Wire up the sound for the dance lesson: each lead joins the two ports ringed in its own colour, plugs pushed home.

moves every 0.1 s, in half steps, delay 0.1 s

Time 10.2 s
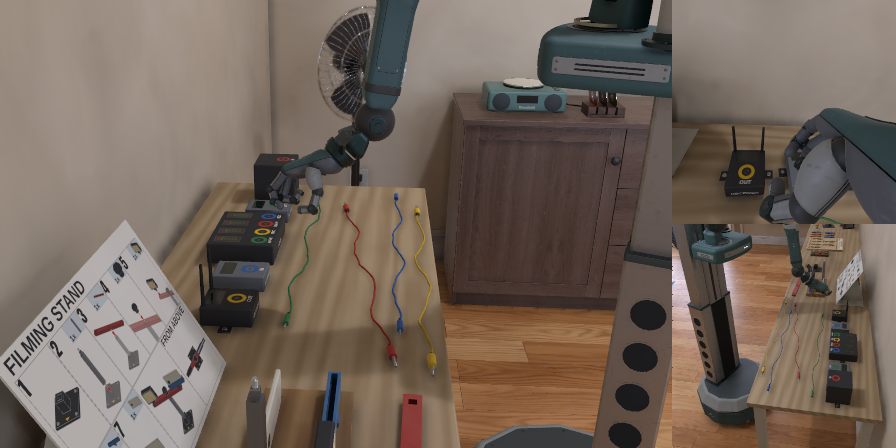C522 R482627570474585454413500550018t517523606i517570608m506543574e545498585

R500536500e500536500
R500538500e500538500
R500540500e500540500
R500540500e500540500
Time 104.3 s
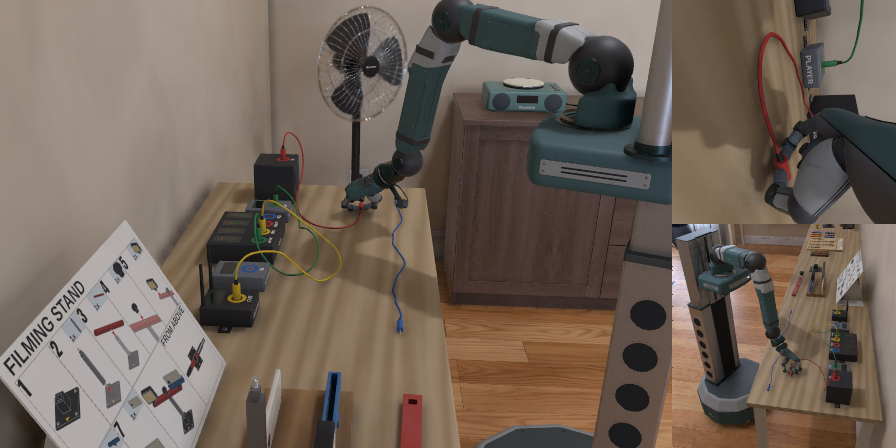C522 R522672702505578563400500507001t517534606i525557607m507544564e567545651

R490448492490510512500
R484448490484516518500t502504498i498494497m500501499
R480450486480520522500
R478452484478522524500
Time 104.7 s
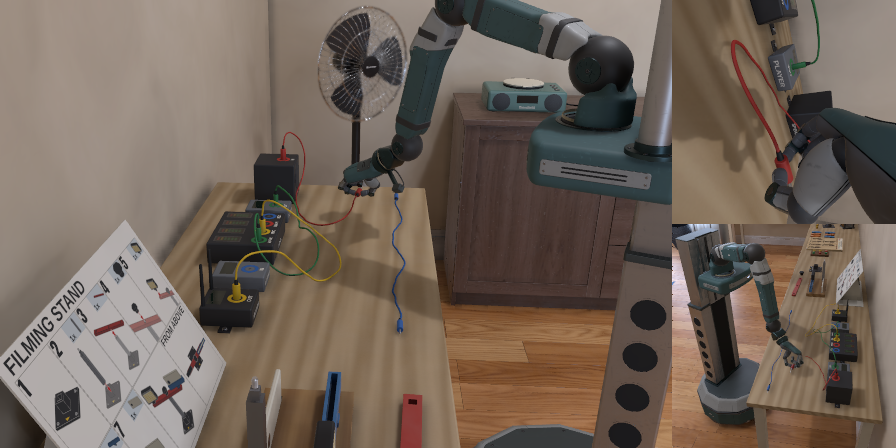C522 R519661700502583556402491516003t518534606i518559608m507545563e568536649

R476456482478522524500
R474460480476520524500
R472464479476520524500
R470466477476520524500
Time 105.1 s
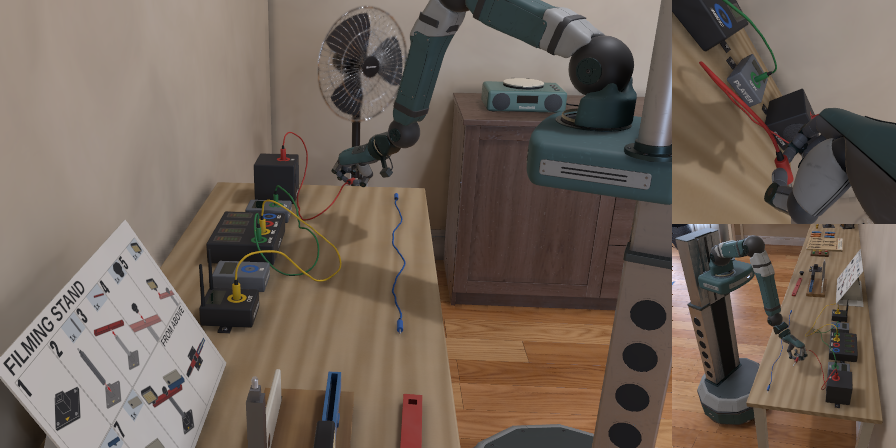C522 R514653696494590543408478533003t518533606i518559608m507545563e569529646

R469470473476518524500
R467472471476518524500
R467476469476516524500
R465480469476516524500
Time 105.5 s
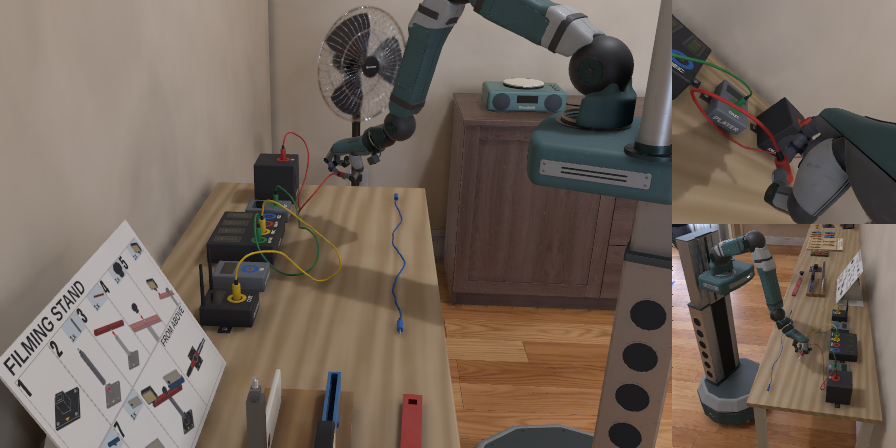C522 R507647690482594528418470549003t518533606i518559608m507545563e568524643

R465484467474516524500
R465486467474516524500t500506497
R465490465474514524500t500505497
R467492463474514522500
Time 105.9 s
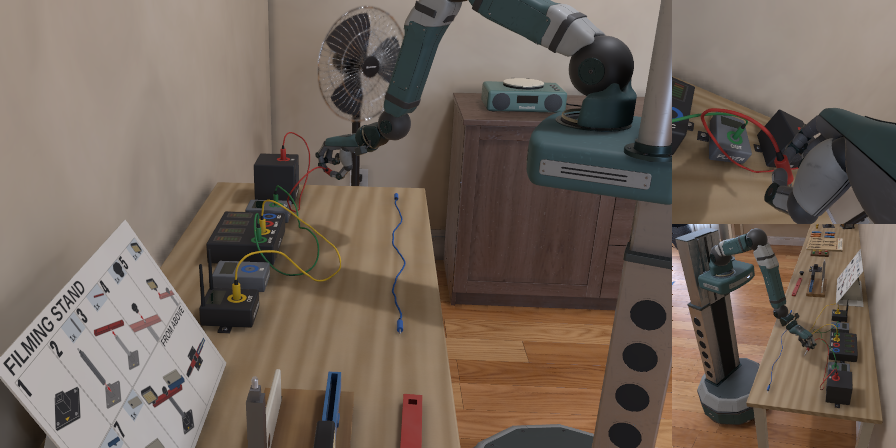C522 R499643683468594515431466564003t518533606i518559608m507545563e566523639

R467494463472514523500
R465494463472514523500
R465496465472514523500
R463496465472514523500
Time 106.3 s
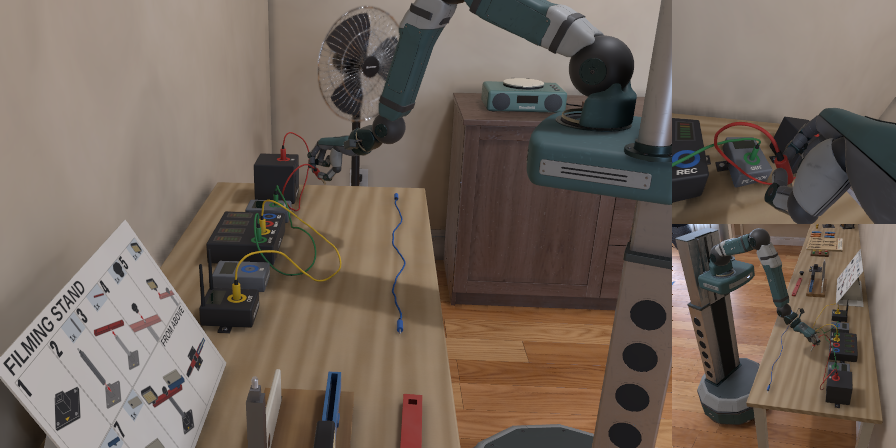C522 R492642675454589501443470576003t518533606i518559608m507545563e564524636

R463498465472514523500i501493497
R463500465472512523500i501494497
R461502467470512521500i501493497
R461504469470512521500i501494497
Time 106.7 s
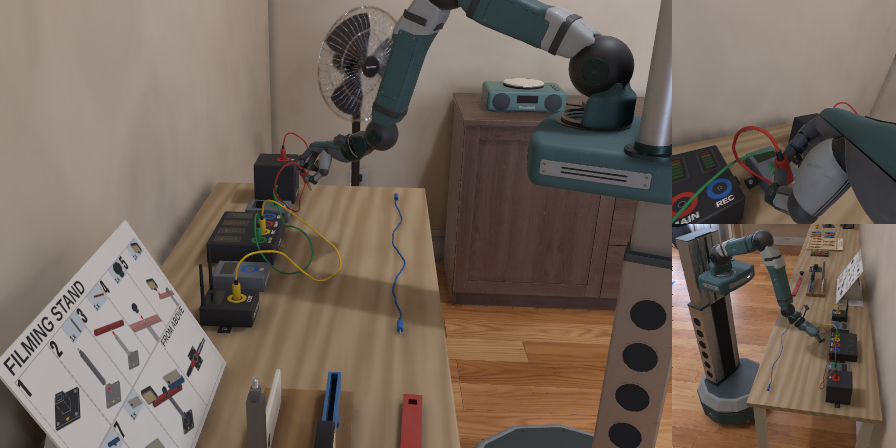C522 R484641667440579490455478587003t518533606i518559608m507545563e560526633

R459506471470512521500
R457510473470512521500i501493497
R456512477470512519500i501494497
R456516481472510517500
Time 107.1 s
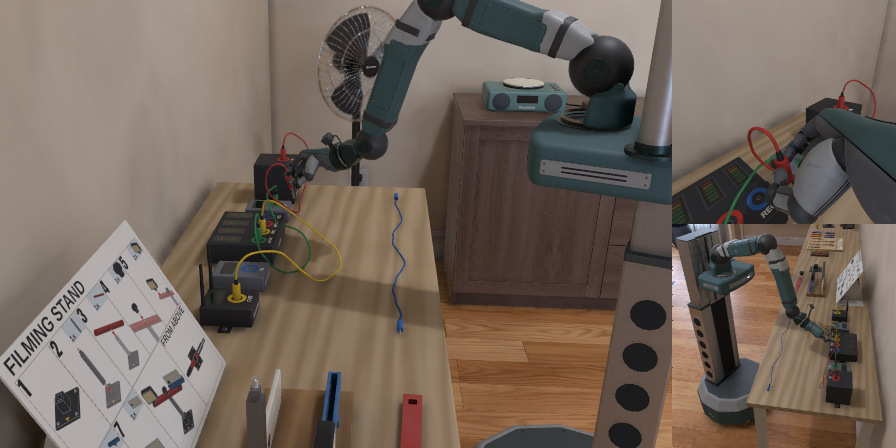C522 R474642661428567480466491593003t518533606i518559608m507545563e557531630

R456518487482506512500
R460520491492502506500i501493497
R476512496i501494497
R492504498
